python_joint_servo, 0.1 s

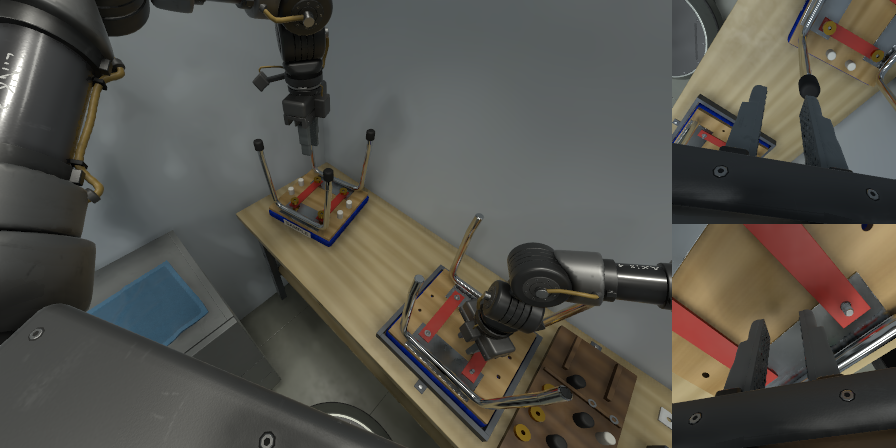R joints 80 29 -116 113 -65 -19 51, 411 -205 90, 0 0 -100, -86 -51 0, 26. L joints 123 21 -126 81 -72 34 -125, 601 249 410, 0 -1 -100, 100 -2 0, 29. Torso joints 821. Base. Camera 124 25 752, 61 21 -76, 32 -95 0
right.servo_j([1.405, 0.502, -2.018, 1.974, -1.129, -0.339, 0.895])
right.gripper.move(0.026)
left.servo_j([2.139, 0.364, -2.204, 1.406, -1.248, 0.589, -2.188])
left.gripper.move(0.029)
torso.move(0.821)
base.move(0.000, 0.000, 0.000)

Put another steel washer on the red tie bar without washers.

right.servo_j([1.405, 0.660, -2.031, 2.002, -1.100, -0.351, 0.955])
left.servo_j([2.140, 0.365, -2.204, 1.407, -1.249, 0.588, -2.188])
